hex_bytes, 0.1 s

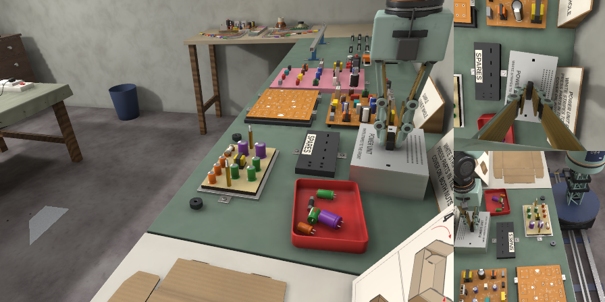R 320 330 627, 0 100 0, 91 0 -42, 15. Camera 417, -4 48 88, 100 9 0

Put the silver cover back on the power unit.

7FF8007DB800800800F53
